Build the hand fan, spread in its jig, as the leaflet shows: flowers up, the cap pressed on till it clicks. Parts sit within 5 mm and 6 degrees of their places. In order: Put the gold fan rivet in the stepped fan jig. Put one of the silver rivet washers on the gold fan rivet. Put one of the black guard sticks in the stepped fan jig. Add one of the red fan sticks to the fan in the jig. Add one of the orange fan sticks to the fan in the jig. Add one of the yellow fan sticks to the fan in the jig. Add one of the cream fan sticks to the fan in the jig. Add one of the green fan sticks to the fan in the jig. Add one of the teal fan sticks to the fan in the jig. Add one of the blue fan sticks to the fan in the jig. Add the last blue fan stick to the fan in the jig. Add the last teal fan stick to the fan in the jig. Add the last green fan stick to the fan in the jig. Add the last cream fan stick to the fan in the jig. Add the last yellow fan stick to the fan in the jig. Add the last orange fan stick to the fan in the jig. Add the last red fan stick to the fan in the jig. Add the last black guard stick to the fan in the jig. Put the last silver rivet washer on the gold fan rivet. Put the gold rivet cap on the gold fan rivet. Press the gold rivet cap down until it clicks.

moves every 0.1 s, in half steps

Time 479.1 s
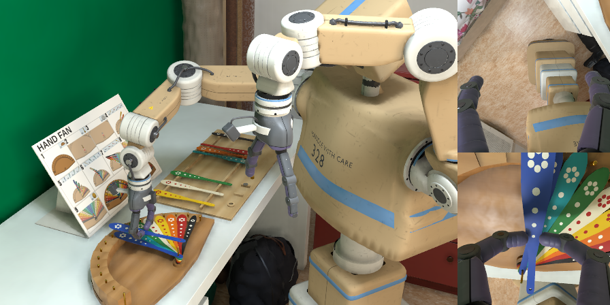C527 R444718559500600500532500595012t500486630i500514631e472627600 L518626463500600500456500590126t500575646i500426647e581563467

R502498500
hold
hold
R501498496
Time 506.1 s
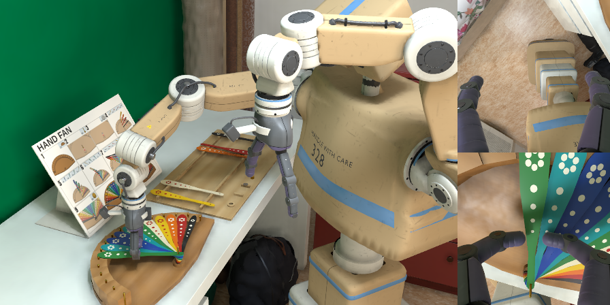C527 R441723548499600500498500600019t500482630i500518631e474632584 L518626463500600500456500590126t500575646i500426647e581563467

R515474543500506498500
R522478571498510498500
R530482599500512500500
R536488618500514500500
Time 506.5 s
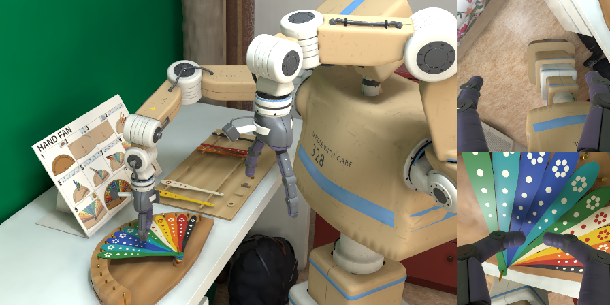C527 R446720564499600500506500600019t500482630i500518631e472628602 L518626463500600500456500590126t500575646i500426647e581563467

R541494627500516498500
R542498631500518498500
R540498631500518498500
R538498630500516498500
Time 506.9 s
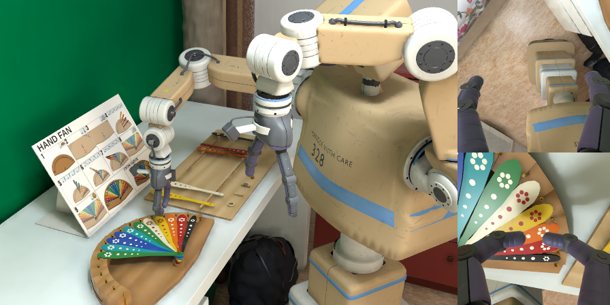C527 R454720592500600499519501598019t500482630i500518631e478628630 L518626463500600500456500590126t500575646i500426647e581563467

R540502633500516498500
R540506631500516498500
R539510627502516498500
R540512623502516500500
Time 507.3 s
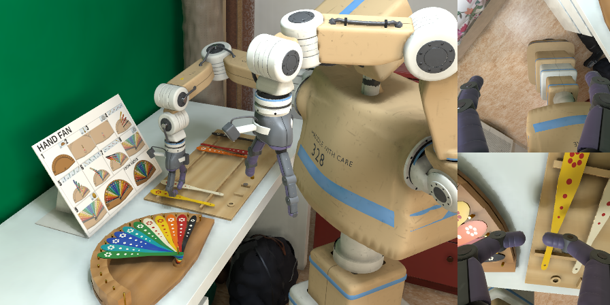C527 R462722620500600500530500595019t500482630i500518631e493630653 L518626463500600500456500590126t500575646i500426647e581563467

R537514614502516500500
R532512599500514500500
R523510577500510500500
R517506554502506500500
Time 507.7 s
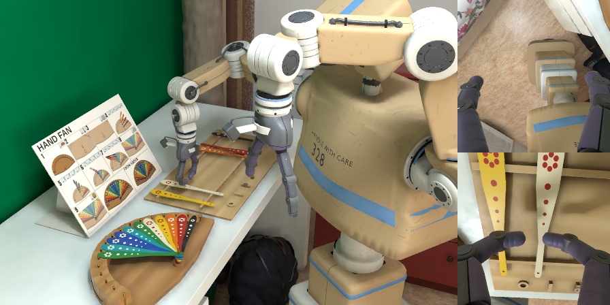C527 R468725639500600499539501592019t500482630i500518631e508632664 L518626463500600500456500590126t500575646i500426647e581563467

R511502530502504500500
hold
hold
hold
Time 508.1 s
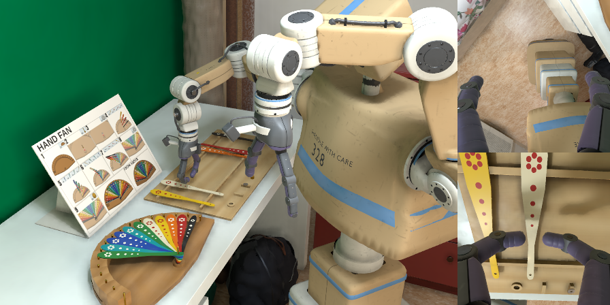C527 R469725642500600500540500592019t500482630i500518631e511633666 L518626463500600500456500590126t500575646i500426647e581563467

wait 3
R500496498
hold
R502496498
hold
hold
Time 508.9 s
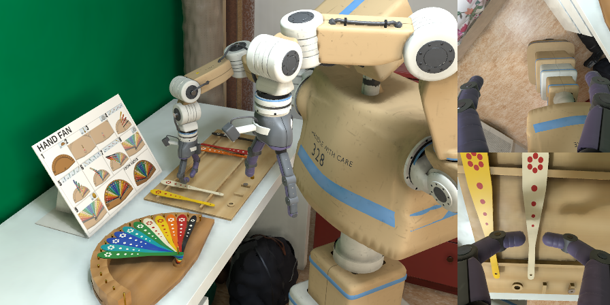C527 R468725642500600500540500592019t500482630i500518631e510633665 L518626463500600500456500590126t500575646i500426647e581563467

R502502498
R502510498
R502516498
R502520498
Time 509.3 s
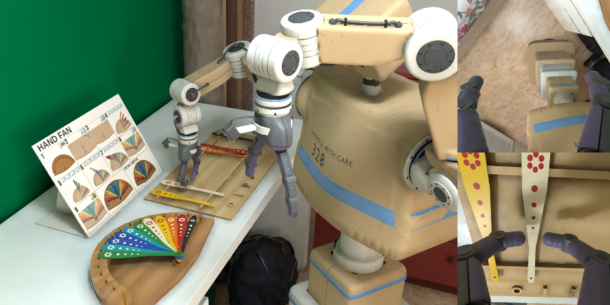C527 R468728642500600500540500592019t500482630i500518631e510633665 L518626463500600500456500590126t500575646i500426647e581563467

R502520498
R502518498
R502514498
R502508500
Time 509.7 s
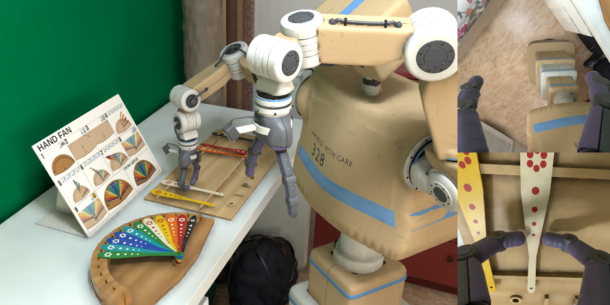C527 R468732641500600500540500592019t500482630i500518631e508633664 L518626463500600500456500590126t500575646i500426647e581563467

R502502500
hold
hold
Rt500504501i500496500
Rt500505501i500495500
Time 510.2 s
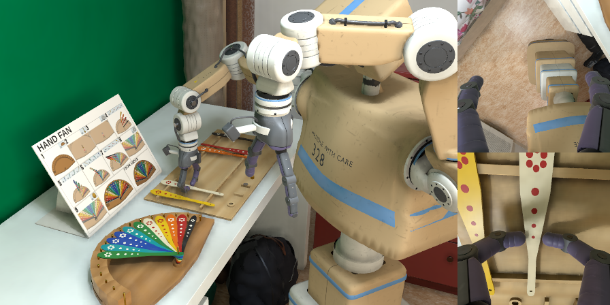C527 R468733642500600500540500592018t500483630i500517631e508633664 L518626463500600500456500590126t500575646i500426647e581563467

Rt500505500i500495500
Rt500499499i500499499
Rt500501498i500496497
Rt500502498i500494497
R502498498
Rt500503499
Ri500496499
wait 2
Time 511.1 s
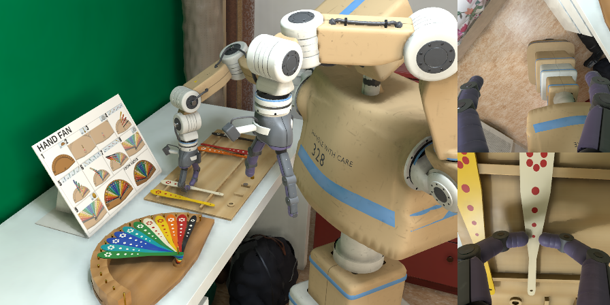C527 R468733641500600500540500592011t500486629i500513630e508633664 L518626463500600500456500590126t500575646i500426647e581563467

R502494498
R502488498
R498474487500498500500
R493460470500494500500
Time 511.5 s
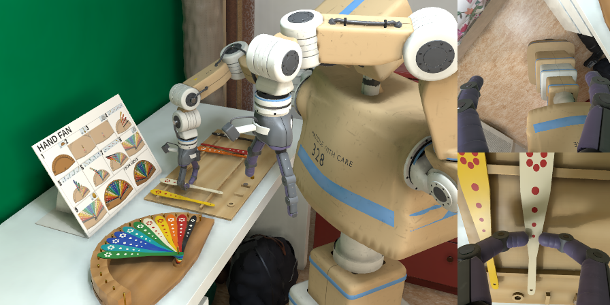C527 R468730640500600500539500592011t500486630i500513630e508633664 L518626463500600500456500590126t500575646i500426647e581563467

R486450441500488500500
R478446415502484500500
R472450394502482498500e428478447
R468458379500478498500t500503499i500496498e417472427
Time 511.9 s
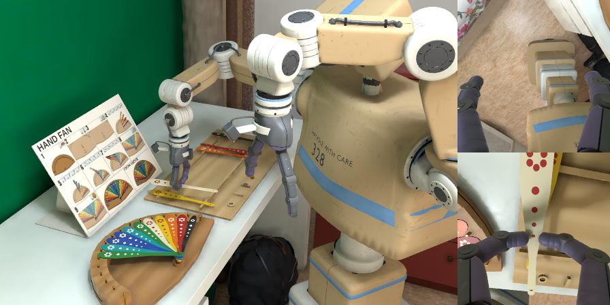C527 R462720621500600500527500596010t500486630i500513630e498631657 L518626463500600500456500590126t500575646i500426647e581563467

R465472374500476498500e413472414
R464482370500476500500
R464488368500476500500
R464492366498476500500
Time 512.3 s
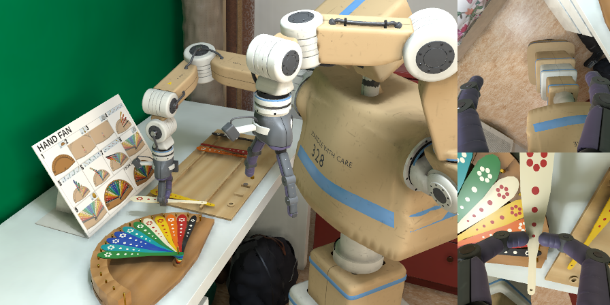C527 R454717593501600501509499600010t500486630i500513630e481626636 L518626463500600500456500590126t500575646i500426647e581563467

R466496370498476500500
R466496370498476502500
R469498375500478502500
R468500379500478502500
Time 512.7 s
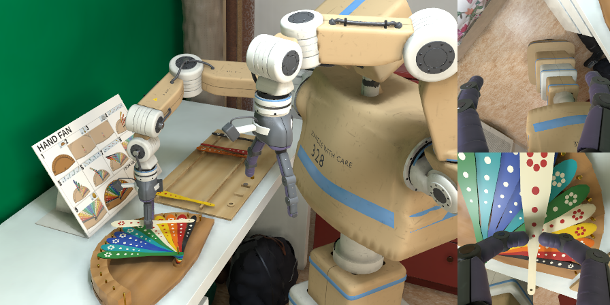C527 R446717565501600501492499600010t500486630i500513630e473626610 L518626463500600500456500590126t500575646i500426647e581563467

R472502392498480502500
R475502408498484502500
R481500432500488502500
R491500458500492502500
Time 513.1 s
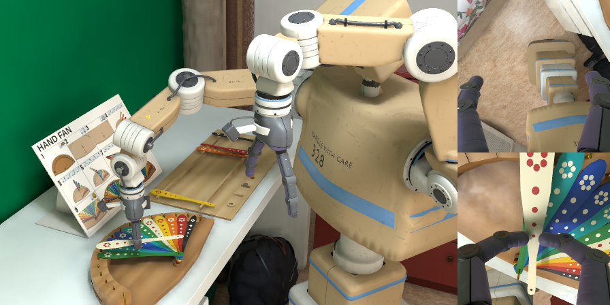C527 R441718547501600500481500598010t500486630i500513630e474628586 L518626463500600500456500590126t500575646i500426647e581563467

R497498481
R499498494500498502500
hold
R504498501500500502500
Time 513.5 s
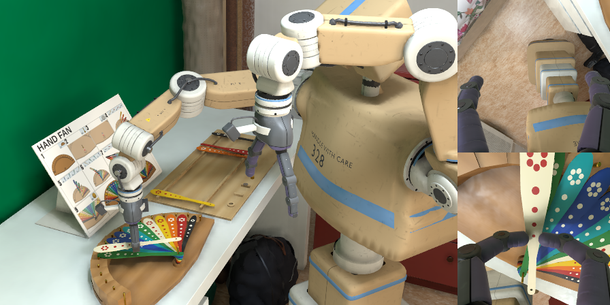C527 R440718546501600500480500598010t500486630i500513630e475628582 L518626463500600500456500590126t500575646i500426647e581563467

R504496501
hold
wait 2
R504498503
R505498505
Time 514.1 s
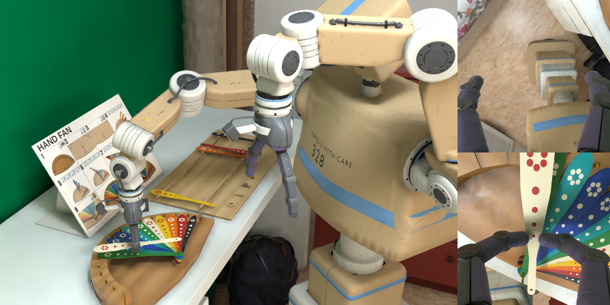C527 R440718546500600500480500598010t500486630i500513630e475628583 L518626463500600500456500590126t500575646i500426647e581563467

hold
hold
hold
R504498499
R505498495
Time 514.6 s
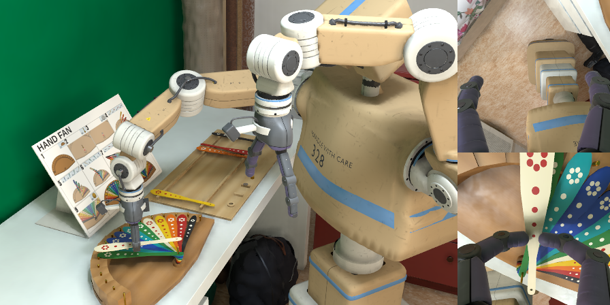C527 R441718546500600500480500598010t500486630i500513630e475628583 L518626463500600500456500590126t500575646i500426647e581563467

R506500491
R506500491
R506500491500502500500
R506500489
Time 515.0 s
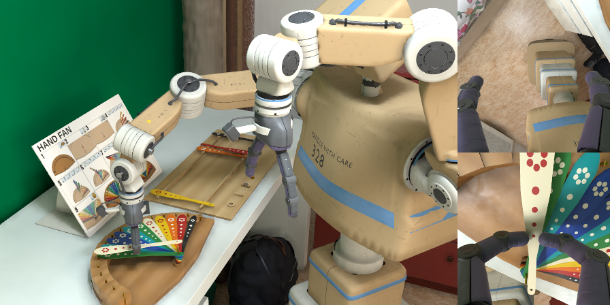C527 R441719544500600500480500598010t500486630i500513630e475629581 L518626463500600500456500590126t500575646i500426647e581563467

R506502491
R505502493
R505502495
R504502499
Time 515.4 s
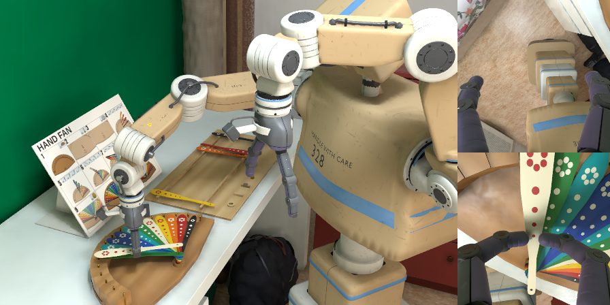C527 R441720542500600500481500598010t500486630i500513630e476630579 L518626463500600500456500590126t500575646i500426647e581563467

R504504501
R504506503
R504508503
R504508503
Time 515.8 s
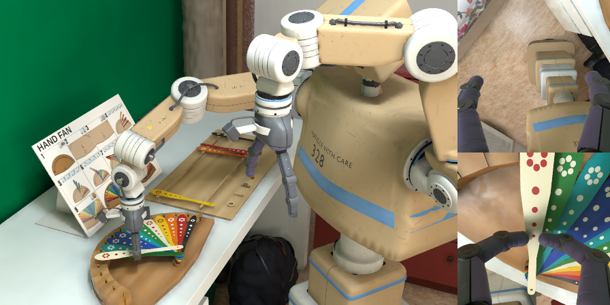C527 R441722542500600500481500598010t500486630i500513630e476631579 L518626463500600500456500590126t500575646i500426647e581563467

R504508501
R504508501
R504508501
R504506501
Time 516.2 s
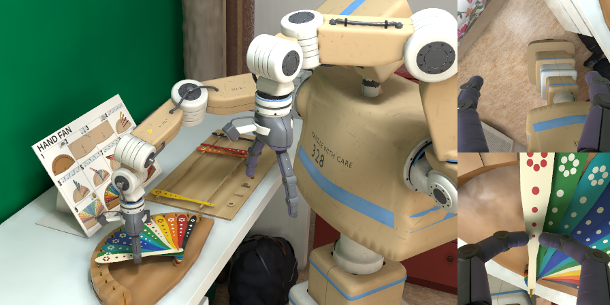C527 R441724542500600500481500598010t500486630i500513630e476633578 L518626463500600500456500590126t500575646i500426647e581563467

R504504501
hold
hold
hold
Rt500502499i500497499
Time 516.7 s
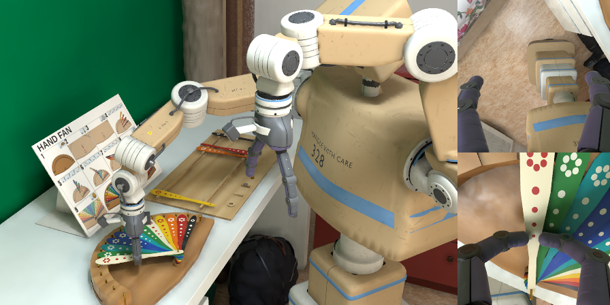C527 R441725542500600500481500598010t500486630i500513630e476633578 L518626463500600500456500590126t500575646i500426647e581563467

Rt500501500i500499500
Rt500498500i500502500
Rt500496500i500504500
hold
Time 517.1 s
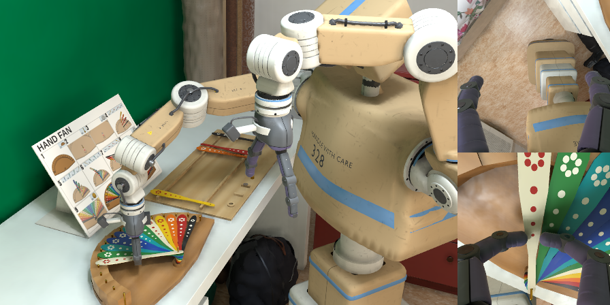C527 R441725542500600500481500598015t500484630i500515630e476633578 L518626463500600500456500590126t500575646i500426647e581563467

hold
Rt500499500
hold
R504496501
R504490501
R505482507500502500500
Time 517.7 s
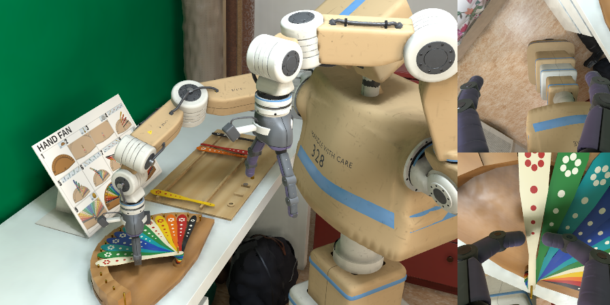C527 R441724542500600500481500598018t500482630i500517631e476633578 L518626463500600500456500590126t500575646i500426647e581563467

R507476517500504500500
R512472537500508500500
R518470560500512500500
R522472585500516500500
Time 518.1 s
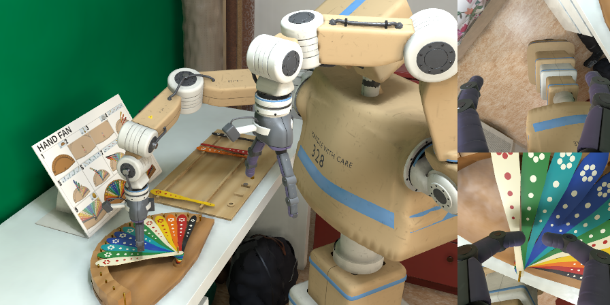C527 R444719551500600500488500599018t500482630i500517631e473629589 L518626463500600500456500590126t500575646i500426647e581563467

R528478606500520500500e494480617
R530486617500524498500
R533492624500526498500e514484618
R531496623500526498500e523486614
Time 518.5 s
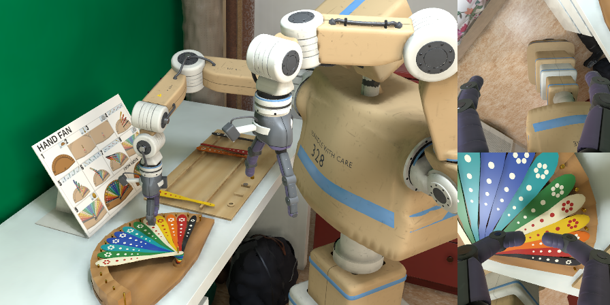C527 R450717577499600499505501600018t500482630i500517631e474625616 L518626463500600500456500590126t500575646i500426647e581563467

R533498624500526498500
R532500621500524498500
R532506619502524498500
R530512611502524498500
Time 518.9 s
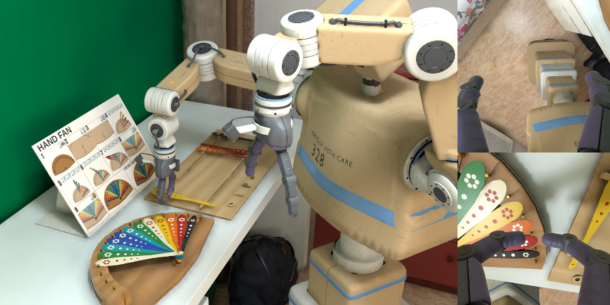C527 R456718602500600500524500597018t500482630i500517631e483625639 L518626463500600500456500590126t500575646i500426647e581563467

R528520606500522498500
R526524598500520500500
R522526583502516500500
R518520562502512500500
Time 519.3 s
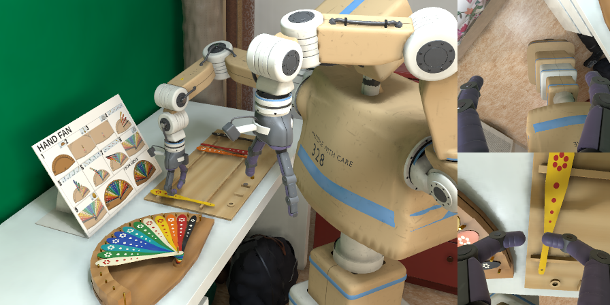C527 R461724622500600500537500593018t500482630i500517631e495630654 L518626463500600500456500590126t500575646i500426647e581563467

R513514541502510500500
R508506524
R505500509
hold
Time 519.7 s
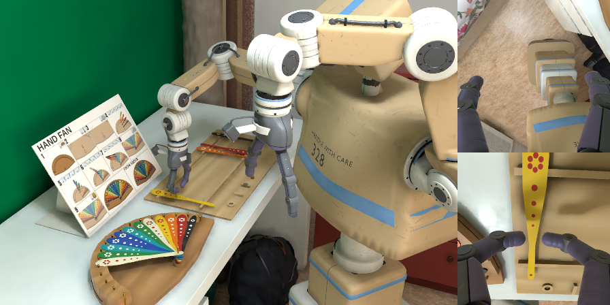C527 R462725626500600500540500592018t500482630i500517631e498631657 L518626463500600500456500590126t500575646i500426647e581563467

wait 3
R500496498
R501496496
hold
hold
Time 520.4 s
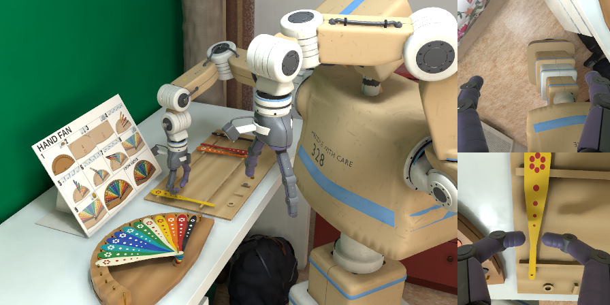C527 R462725626500600500540500592018t500482630i500517631e498631657 L518626463500600500456500590126t500575646i500426647e581563467

hold
R502502500
R504510501
R504518501
R502520500
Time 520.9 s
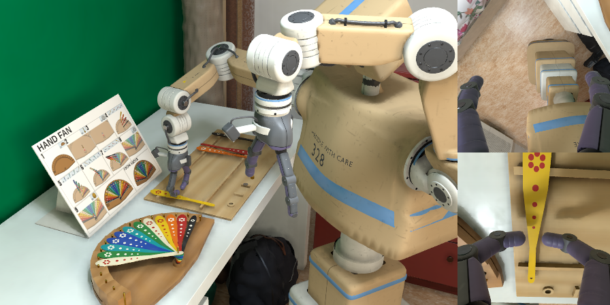C527 R462728626500600500540500592018t500482630i500517631e497631656 L518626463500600500456500590126t500575646i500426647e581563467

R502520500
R502518498
R502512498
R502508500
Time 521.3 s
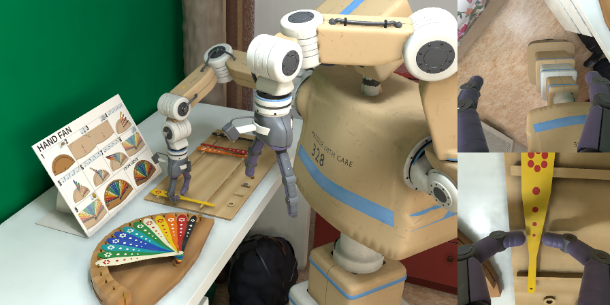C527 R462732626500600500540500592018t500482630i500517631e496632655 L518626463500600500456500590126t500575646i500426647e581563467

hold
hold
R504496499
hold
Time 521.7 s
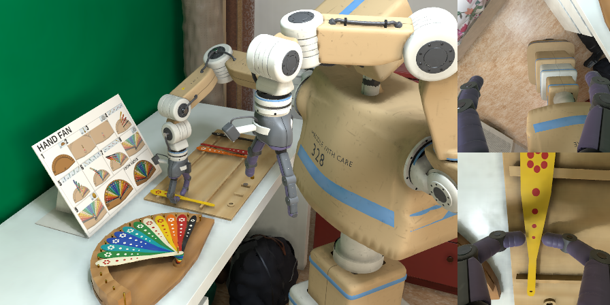C527 R462733626500600500540500592018t500482630i500517631e496633655 L518626463500600500456500590126t500575646i500426647e581563467

Rt500505500i500495500
hold
Rt500505500i500495500
Rt500500499i500498499
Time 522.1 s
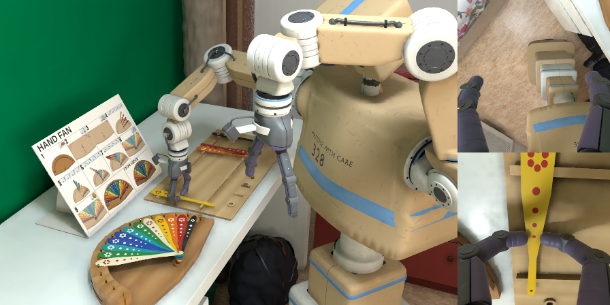C527 R462733626500600500540500592013t500485631i500515631e496633655 L518626463500600500456500590126t500575646i500426647e581563467

Rt500502498i500495497
hold
Rt500503498i500495497
Rt500503499i500495498
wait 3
R502494500
R500486498
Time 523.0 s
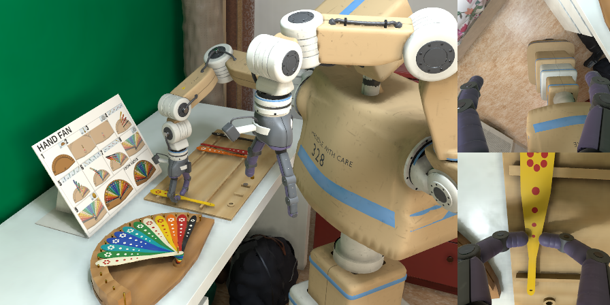C527 R462732626500600500540500592011t500486630i500513630e496633655 L518626463500600500456500590126t500575646i500426647e581563467

R498474487500498500500
R497460473500494500500
R492448450500488500500
R486442431500482500500
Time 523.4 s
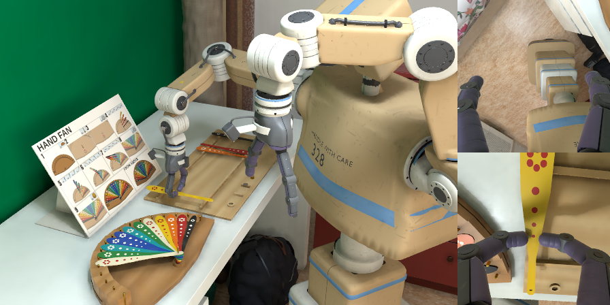C527 R460724619500600500534500594011t500486630i500513630e494631654 L518626463500600500456500590126t500575646i500426647e581563467

R479448409500476500500
R476456392500470500500e438472422 Le496504501
R474470382500468500500
R473480378500468500500
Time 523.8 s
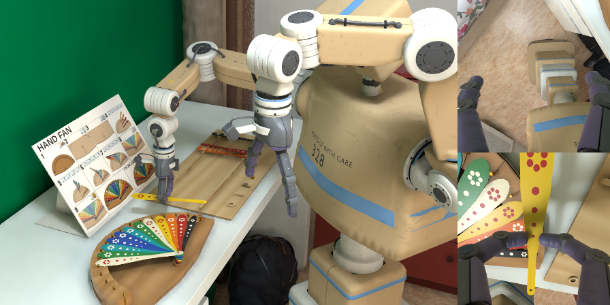C527 R454717596500600500513500599011t500486630i500513630e483625639 L518626463500600500456500590126t500575646i500426647e581563467

R473490376500468500500
R473494378500468500500
R474498380500468500500
R474498380498468502500
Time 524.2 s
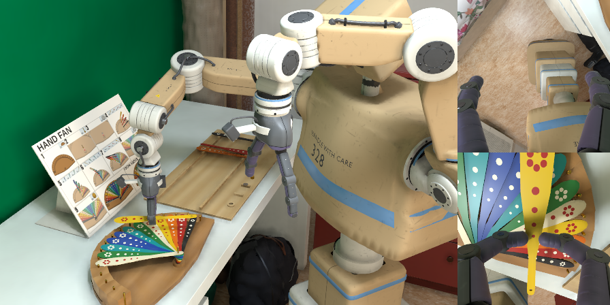C527 R448716570501600500489500599011t500486630i500513630e474624614 L518626463500600500456500590126t500575646i500426647e581563467

R475500386498470502500
R476500390500470502500
R478500403500474502500
R483502422500480502500
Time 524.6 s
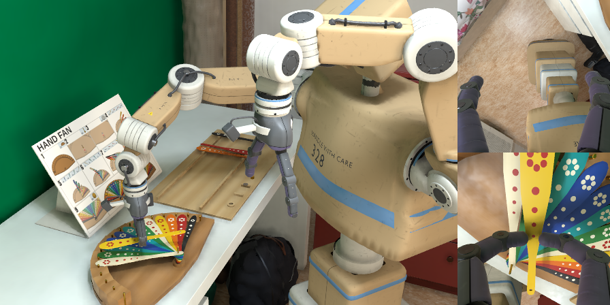C527 R442717548501600500469500595011t500486630i500513630e474626589 L518626463500600500456500590126t500575646i500426647e581563467

R489500447500486502500
R494498466500490502500
R498498486
hold
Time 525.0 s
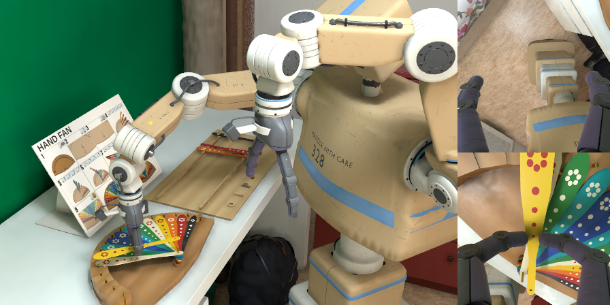C527 R441717541500600500463500593011t500486630i500513630e476628578 L518626463500600500456500590126t500575646i500426647e581563467

hold
hold
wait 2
R506498503
hold
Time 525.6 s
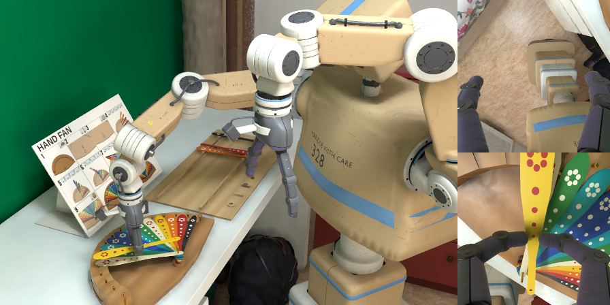C527 R441718541500600500464500593011t500486630i500513630e476628578 L518626463500600500456500590126t500575646i500426647e581563467

hold
hold
R504498499
R507500495
R507500493
